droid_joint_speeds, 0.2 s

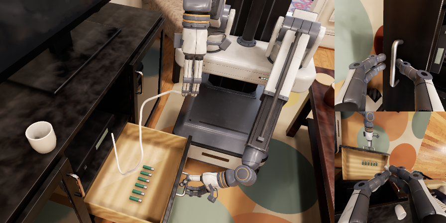R joints 0 120 128 6 -101 -14, 604 -146 558, 33 10 -94, 90 25 35, 0, tips 0 -10 146, 12 5 147, -12 5 146. L joints -9 56 175 65 -58 64, 569 -103 38, 12 -80 -59, -1 -59 80, 19, tips 0 19 146, 12 -17 147, -12 -17 147. Torso joints 222. Camera 1089 -86 960, -69 -16 -71, -28 96 6

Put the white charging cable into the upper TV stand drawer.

[0.13, -0.26, -0.046, 0.04, 0.24, -0.15, 1.00, 0.000, 0.000, 0.000, 0.000, 0.000, 0.000, 0.000, 0.000, 0.000, 0.00, 0.00, 0.000, 0.00, 0.00, 0.00, 0.84, 0.000, 0.000, 0.000, 0.000, 0.000, 0.000, 0.000, 0.000, 0.000, 0.000]
